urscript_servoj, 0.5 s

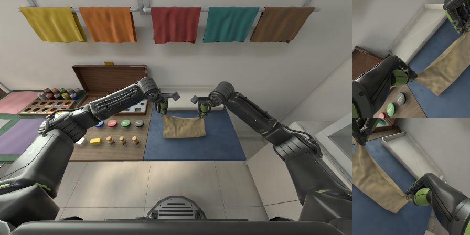R joints 55 34 -53 100 45 -84 38, 535 -139 929, -12 -2 -99, 97 21 -12, 0, tips 15 40 125, 23 51 126, 4 50 126, -12 47 122, -28 49 109. L joints 70 28 -71 95 50 -80 47, 542 69 942, -11 4 -99, -96 25 12, 0, tips 15 -48 124, 24 -49 125, 5 -45 125, -13 -47 122, -28 -49 109. Torso joints 438. Base. Head 0 49. Camera 102 0 1404, 66 0 -75, 0 -100 0
servoj([0.9668, 0.5933, -0.9277, 1.7474, 0.7802, -1.4740, 0.6611]) # right
rq_move(255) # right
set_thumb([0.015, 0.040, 0.125]) # right
set_index([0.023, 0.051, 0.126]) # right
set_middle([0.004, 0.050, 0.126]) # right
set_ring([-0.012, 0.047, 0.122]) # right
set_little([-0.028, 0.049, 0.109]) # right
servoj([1.2207, 0.4857, -1.2402, 1.6536, 0.8799, -1.3925, 0.8270]) # left
rq_move(255) # left
set_thumb([0.015, -0.048, 0.124]) # left
set_index([0.024, -0.049, 0.125]) # left
set_middle([0.005, -0.045, 0.125]) # left
set_ring([-0.013, -0.047, 0.122]) # left
set_little([-0.028, -0.049, 0.109]) # left
set_torso([0.438])
set_base([0.000, 0.000, 0.0000])
set_head([0.0017, 0.8499])

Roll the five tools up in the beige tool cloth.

servoj([1.0283, 0.4531, -0.9649, 1.3925, 0.8281, -1.4384, 0.5020]) # right
set_thumb([0.018, 0.064, 0.116]) # right
set_index([0.020, 0.037, 0.120]) # right
set_middle([0.005, 0.043, 0.123]) # right
servoj([1.2272, 0.3252, -1.2533, 1.2415, 0.9673, -1.3300, 0.6040]) # left
set_thumb([0.017, -0.066, 0.116]) # left
set_index([0.020, -0.037, 0.120]) # left
set_middle([0.005, -0.041, 0.122]) # left
